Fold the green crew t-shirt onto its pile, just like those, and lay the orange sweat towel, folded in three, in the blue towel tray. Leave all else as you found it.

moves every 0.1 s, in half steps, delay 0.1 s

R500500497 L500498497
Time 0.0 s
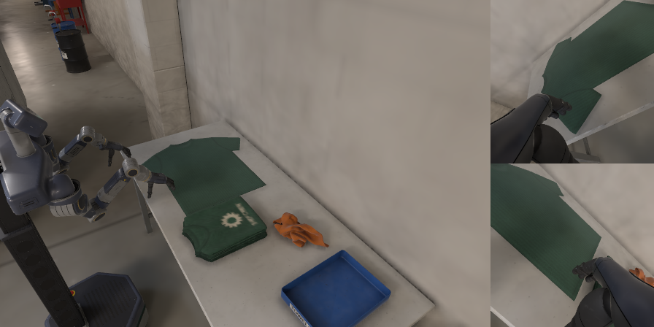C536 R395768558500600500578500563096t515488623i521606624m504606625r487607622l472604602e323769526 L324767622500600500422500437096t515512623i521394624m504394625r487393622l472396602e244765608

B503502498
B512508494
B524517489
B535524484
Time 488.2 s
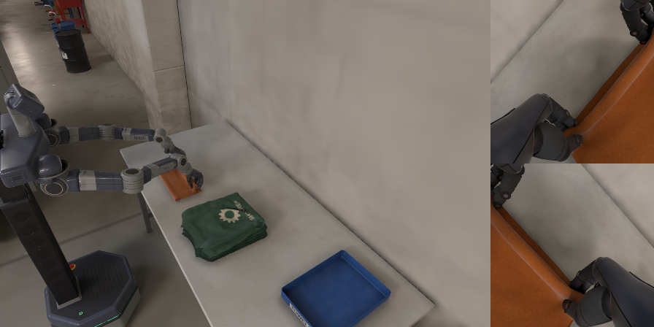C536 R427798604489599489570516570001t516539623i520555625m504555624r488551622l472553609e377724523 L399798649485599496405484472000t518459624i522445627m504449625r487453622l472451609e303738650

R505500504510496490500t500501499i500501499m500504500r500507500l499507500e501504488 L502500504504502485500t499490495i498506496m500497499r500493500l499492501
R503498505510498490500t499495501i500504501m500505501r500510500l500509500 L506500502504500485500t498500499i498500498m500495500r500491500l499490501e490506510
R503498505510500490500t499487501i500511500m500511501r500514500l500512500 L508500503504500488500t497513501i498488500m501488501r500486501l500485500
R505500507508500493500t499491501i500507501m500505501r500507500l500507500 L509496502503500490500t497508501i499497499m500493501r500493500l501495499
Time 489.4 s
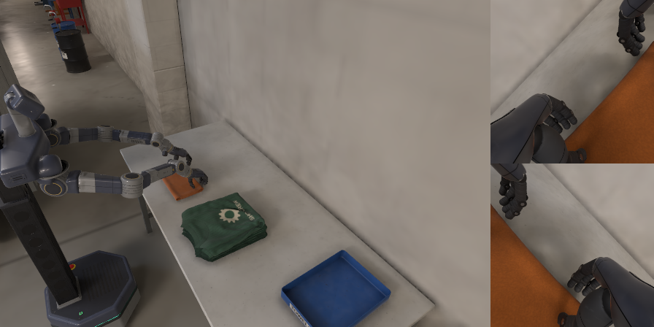C536 R432798608505600505569493572042t515518624i521575626m504576625r487576622l472578609e378726519 L406798652507600502404507472040t515481624i521426625m504425625r487425622l472423610e299741653

R503494502 L502494501501500496500
R500496500 L500496500501500498500
hold
hold
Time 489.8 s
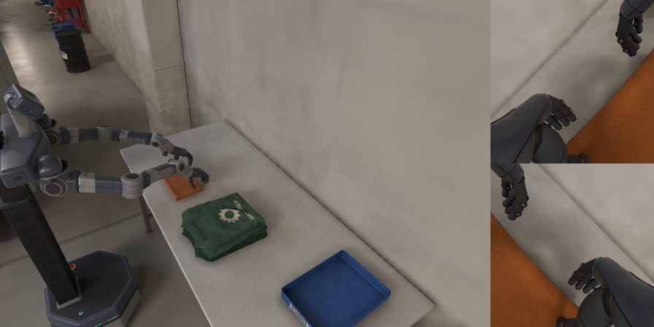C536 R433797609506600507569491572051t515514624i521580626m504580625r487581622l472583609e377726519 L407797653508600503404509472051t514487624i521420625m504420625r487419622l472417610e299741653

R492496497t500499500i500501500m500501500r500501500l500501500 L494496495t501501500i500499500m500499500r500499500
R491494493t500497500i500503500m500503500r500503500l500503500 L492494491t501503500i500497500m500497500r500497500l500497500
R489490489497500500500e502486497 L489492489499500502500
R486488489t500496500i500503500m500503500r500503500l500503500 L487488487t500503500i500497500m500497500r500497500l500497500
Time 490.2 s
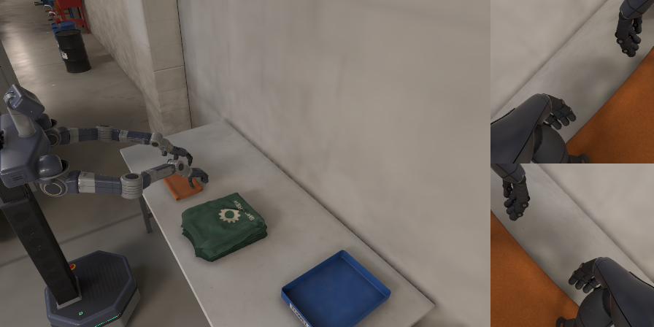C536 R432796607506600505569492572057t515511624i521583626m504583625r487583622l472586609e378724517 L405796651508600502404508472057t515489624i521418625m504417625r487417622l472414610e298741654

R484490488499502502500t500497500i500503500m500503500r500503500 L485488486500500503500t500503500i500497500m500497500r500497500l500498500
R481492485t500496500i500503500m500503500r500503500l500503500 L484490485t500504500i500496500m500497500r500497500l500497500
R481492485499500502500t500496500i500504500m500504500r500504500l501500500 L482492484499500502500t500504500i500496500m500496500r500496500l500497499
R480496487t500496500i500504500l501503499 L478498486t500503500i500497500
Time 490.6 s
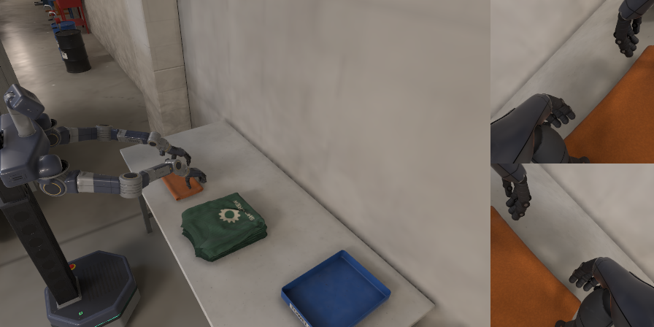C536 R428794605505600505569493572065t515507624i521587626m504587625r487587622l473588609e378722514 L402794648506600502404507472065t515493624i521413625m504413625r487413622l472412610e296741655

R480498487499500502500t500496500i500504500m500504500r500504500l500504499 L480498487499500502500t500504500i500497500m500496500r500496500l500497499
R480498487499500502500t500496500i500504500m500504500r500504500l500503499 L479498488t500504500i500496500m500496500r500496500l500494498
R478498486i500503500m500504500r500504500l500503499 L479498488499500502500t500504500i500496500m500496500r500496500e491498508
R478498486499500502500t500496500i500504500m500504500r500504500l500504499 L477500490t500504500i500496500m500496500r500497500l500496498
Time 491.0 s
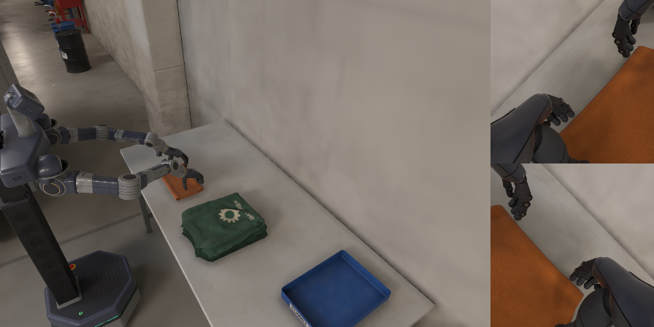C536 R424794602504600504569494572073t515503624i521591626m504591625r487592622l473591608e378721510 L398794645505600501404506472073t515497625i521409625m504409625r487408622l473407608e293742657

R477498487 L477498487t500504500i500497500m500497500r500497500l500497499
R477498487t500496500i500504500m500504500r500504500l500503499e500488490 L476498489500500503500t500504500i500496500m500496500r500496500l500496498
R477498487497500500500t500497500l500503499e501490493 L477498490t500503500
R479498488t500496500i500504500m500504500r500504500l500505498e499496489 L477500490t500504500i500496500m500496500r500496500l499495498
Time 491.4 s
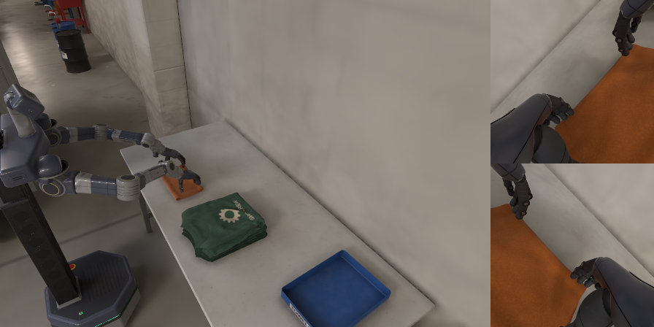C536 R420794599503600503569495572082t515498624i521595626m504595625r487596622l472596607e378719507 L394794643504600501404505472082t515502624i521405625m504405625r487404622l473406607e290743659

R480498487499500502500e498498486 L476500489499500502500i500497500m500497500l499495498
R480498487t500496500i500504500m500504500r500504500l500504498e498496486 L476498489t500504500i500496500m500496500r500496500l499494497
R477500487498500503500e499496492 L479498488499500504500m500497500
R478500486496500505500t501496500i500503500m501504500r500504499l500503499e499494492 L479500488498500506500t500504500i500496500m500496500r500496500l500496498
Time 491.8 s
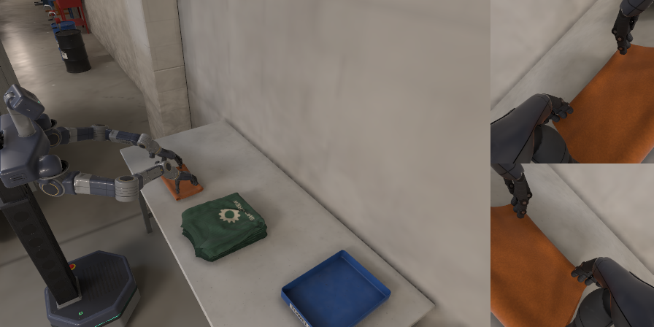C536 R415794596502600502569498572092t514493624i521601626m503600625r487601622l472601604e378718504 L389794640502600501404502472092t515507624i521400625m504400625r487400622l473402606e288744661

R478502486496500505500i500502500m501503500 L477502487498500506500m500497500
R475504486495500503500t500496499i500503499m500504500r500504500l500502499 L476504489498500506500t500503499i500497499m500496500r500496500l499495497
R479504488495500503500m500503500l499503498 L477504490498500506500m500497500
R481504488496500505500t500497499i500504499m500504500r500503500l499504498 L480504490498500506500t500503499i500497499m500497500r500496500l500497499
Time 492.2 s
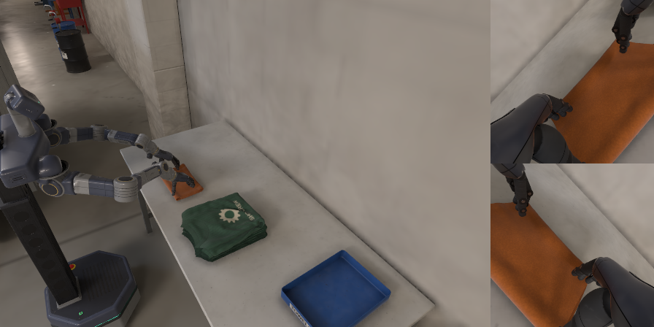C536 R411795593499600498570502572096t515489624i521601626m504604626r487605622l472602604e378717502 L384795638498600499404498472096t515510624i521396625m504396625r487395622l472399604e286745661

R485506490495500506500 L485506493499500507500m500498500
R489508494492500507500 L489508494498502509500
R494510498492500507500 L494510495498502509500m500499500
R496510499493500505500 L497510498498500509500
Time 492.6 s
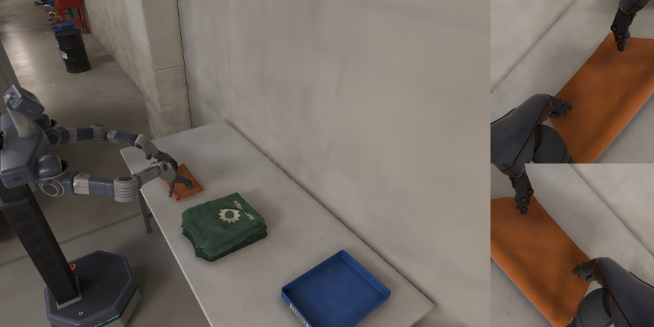C536 R409797592494600494569508572096t515488623i521606624m504606626r487606621l472604602e378717503 L382797637492600498404492473096t515512623i521394624m504394625r487393622l472396602e287745661

R497508500493500505500 L498508499498500509500e515490494
R499506502492500507500 L498506499497500508500e515488494
Le508496496
L498500499499500502500l500501501
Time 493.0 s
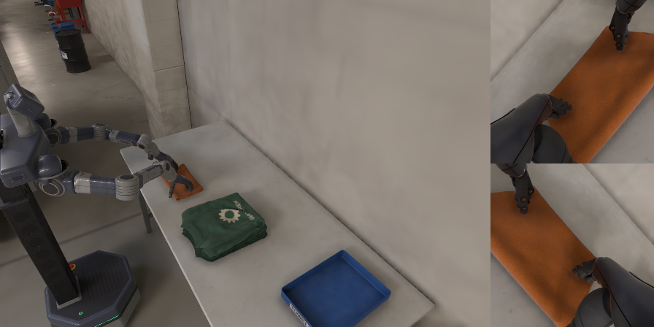C536 R409799592490599489569514571096t515488623i521606624m504607625r487606621l472604602e378717506 L382799637487599496405486473096t515512623i521394624m504394625r487393622l472396602e289743660

L498498499
Ll500499500
hold
hold
Lm501500500
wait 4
Rm499499500
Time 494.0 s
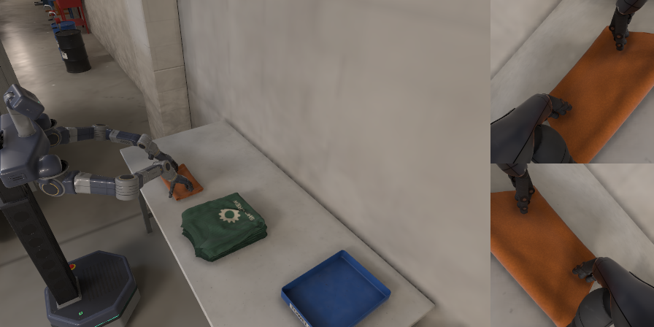C536 R409799592490599490569514571096t515488623i521606624m504607625r487606621l472604602e378717506 L382799637487599496405486473096t515512623i521394624m504393624r487393622l472396603e289743660

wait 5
Rm500500499
Lm500500499
Rm501500500
hold
hold
Lm500501501
hold
R496500499 L496500499
R491502495m500499501 L492500497
R486502492501500498500 L488502493501500498500
R481502488 L480502490
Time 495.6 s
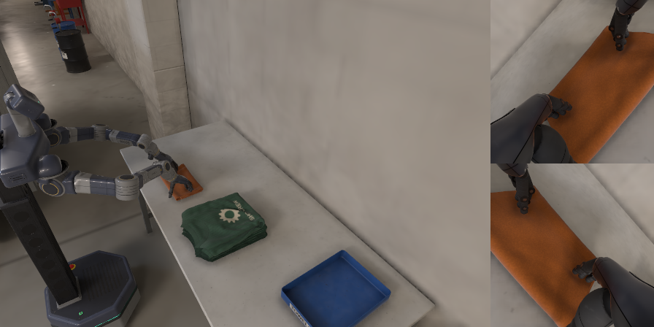C536 R408799591491599490569513571096t515488623i521606624m504607625r487606621l472604602e378717504 L381799636487599496405487473096t515512623i521394624m504394625r487393622l472396603e288744660

R477502487503500500500e498494483 L477502487500500497500
R474502485503500500500e498490486 L475502486501500496500
R474502485502500497500e498496486 L473502486
R472502483 L471502485501500498500
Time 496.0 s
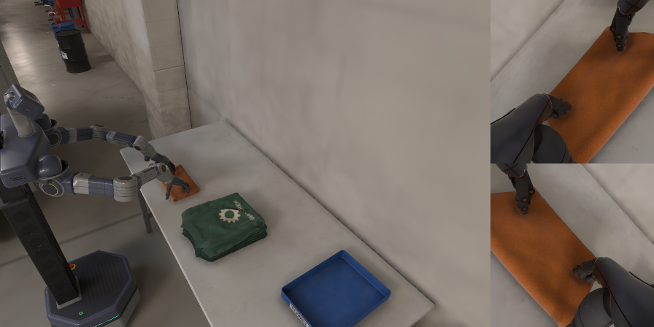C536 R403799589492599492569511571096t515488623i521606624m504607626r487606621l472604602e378716500 L377799634490599497404490473096t515512623i521394624m504394625r487393622l472396603e284746662

R472502483501500498500 L472502483500500497500e483506505
R472502483501500498500 L472502483500500497500
R472502483503498500500 L472502483501500498500
R472502483503500500500m500499500 L472502483502500497500
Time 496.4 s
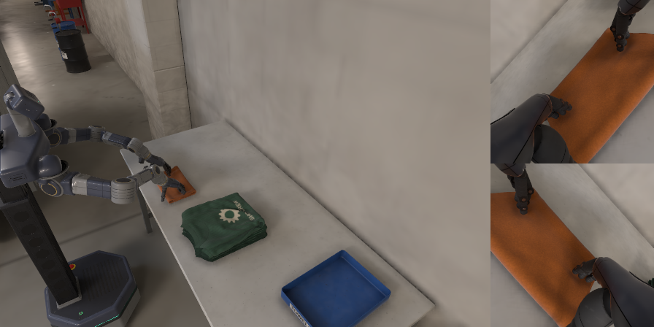C536 R397800585494600494569508572096t515488623i521606624m504607626r487606621l472604602e377716496 L370800630492600498404492472096t515512623i521394624m504394625r487393622l472396603e280748663

R472502483502500497500 L474502485
R472502483 L474502485500500497500
R472502483501500498500 L473500486500500497500
R471502485502500497500 L471502485500500497500
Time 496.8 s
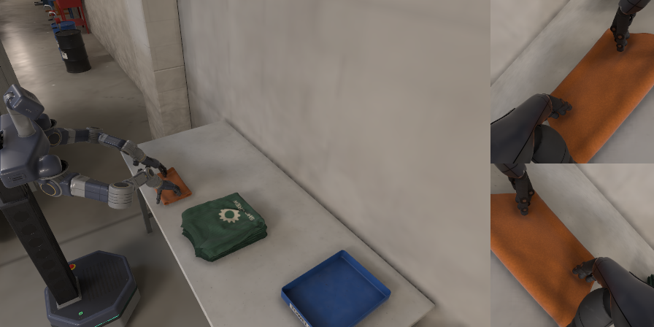C536 R393800582496600496569506572096t515488623i521606624m504606625r487606621l472604602e375718491 L366800627495600498404495472096t515512623i521394624m504394625r487393622l472396603e275751663

R471502485m500498500 L472502483502500497500e483506502
R474502485501500498500 L472502483502500497500e486504502
R474502485503500500500 L474502485500500497500
R475502486503500500500m500499500 L475502486500500497500m500500501
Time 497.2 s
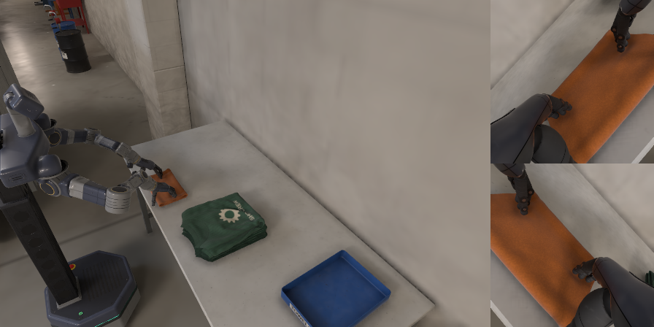C536 R387800579498600498569503572096t515488623i521606624m504606625r487606621l472604602e374720486 L360801624498600500404498472096t515512623i521394624m504394625r487393622l472396603e271753664

R479502488501500498500 L479502488
R483502489501500498500e496504492 L483500489501500498500
R486500492501500498500e498498496 L488500493m500501500
Rm500499500e500498500 L492502497
